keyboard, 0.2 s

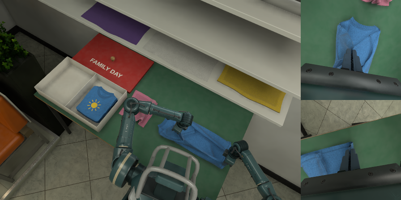R 520 1343 334, -11 98 -18, -51 -21 -83, 3. L 226 1275 535, -12 97 21, 52 -12 84, 3. Base. Camera 1420, 5 87 49, 100 -5 0

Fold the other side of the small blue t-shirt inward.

R> d6 f3 w9 k2 j1 x1 L> d13 f7 w22 k1 j1 x1
